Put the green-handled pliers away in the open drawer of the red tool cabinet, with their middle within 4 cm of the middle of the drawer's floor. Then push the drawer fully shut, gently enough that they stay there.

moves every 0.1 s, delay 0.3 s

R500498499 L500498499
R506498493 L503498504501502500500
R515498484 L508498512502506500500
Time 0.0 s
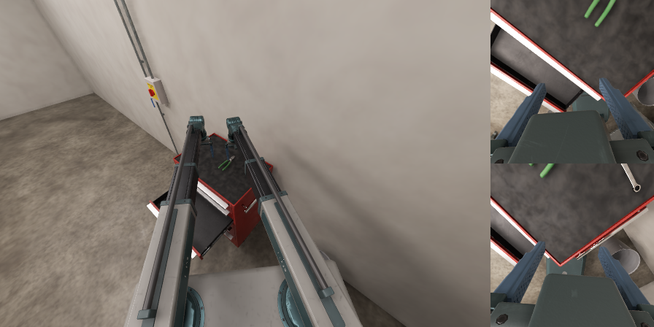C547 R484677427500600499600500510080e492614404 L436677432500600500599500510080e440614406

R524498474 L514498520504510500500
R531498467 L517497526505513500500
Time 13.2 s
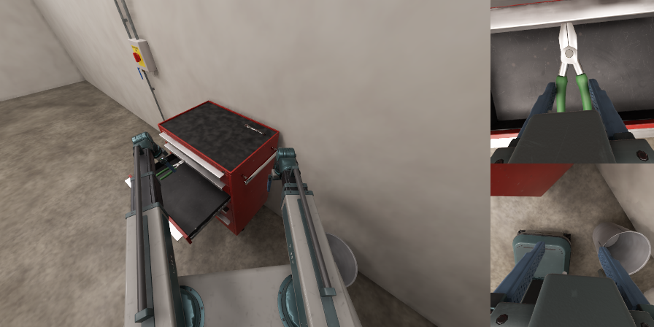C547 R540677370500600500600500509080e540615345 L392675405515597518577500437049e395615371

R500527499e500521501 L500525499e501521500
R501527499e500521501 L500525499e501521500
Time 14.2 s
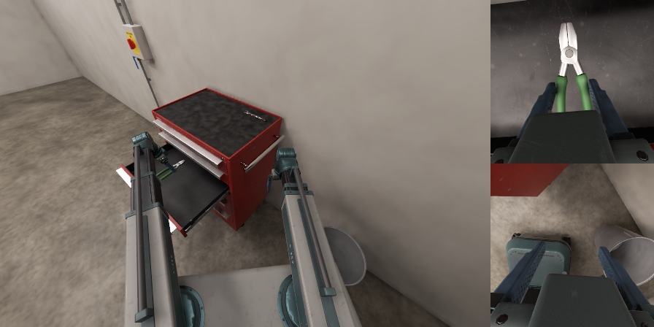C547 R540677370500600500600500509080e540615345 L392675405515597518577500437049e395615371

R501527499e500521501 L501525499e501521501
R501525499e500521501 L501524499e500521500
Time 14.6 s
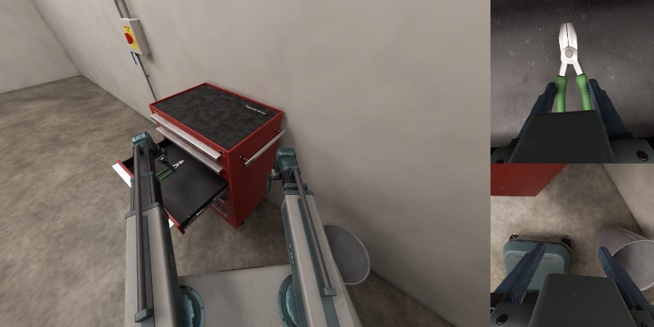C547 R540677370500600500600500510080e540614345 L392675405515597518577500437049e395614371

R500511499e500512500 L500510500e499512499
R501505499e500506500 L500504500e500506501
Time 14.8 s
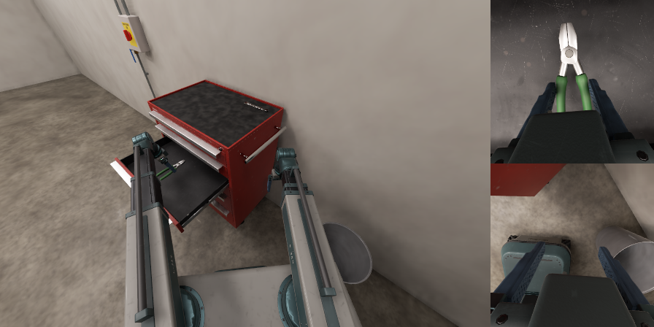C547 R540677370500600500600500510080e540615345 L392675405515597518577500437049e395615371

L500500499
hold
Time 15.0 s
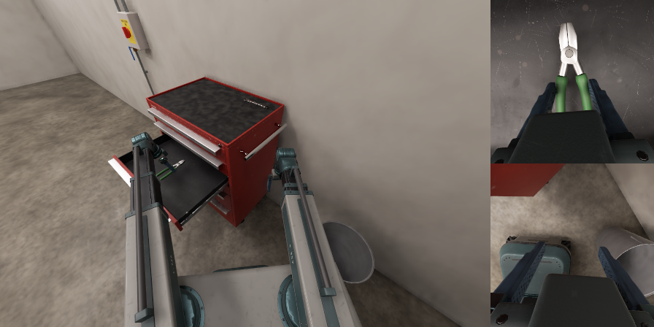C547 R540677370500600500600500510080e540614345 L392675405516597519577500437049e395614371

hold
R500499499
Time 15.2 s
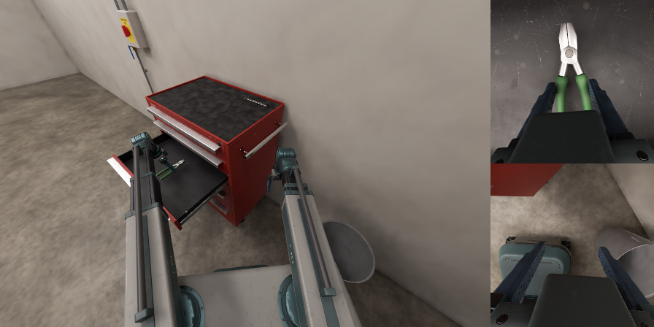C547 R540677370500600500600500510080e540614345 L392675405516597519577500437049e394614371

hold
L502498501
L507498507
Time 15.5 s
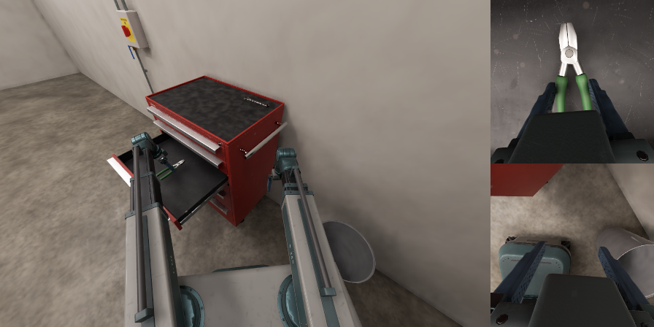C547 R540677370500600500600500509080e540614345 L392675405516597519577500437049e394614371

L513498514
L515498517
L514498516
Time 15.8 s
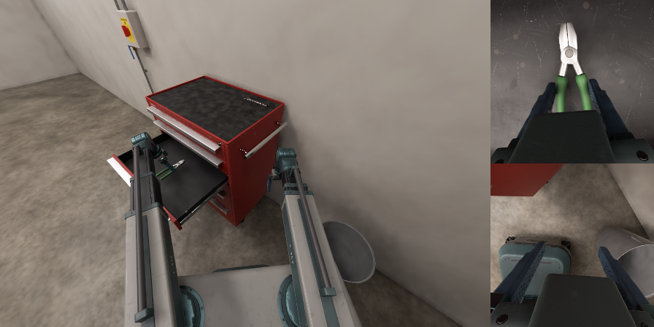C547 R540677370500600500600500509080e540614345 L394675407516597519577500437049e396614372

L509498509
L503498502
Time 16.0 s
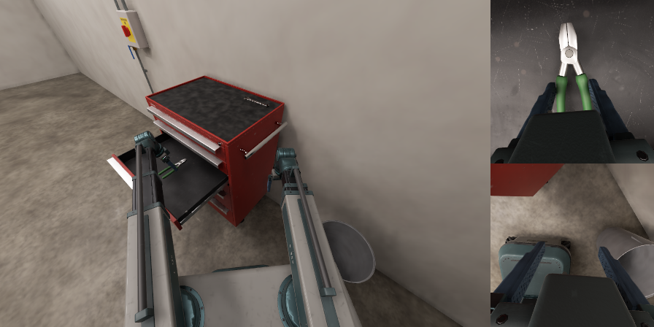C547 R540677370500600500600500509080e540614345 L396675410515597519577500437049e398614376

hold
hold
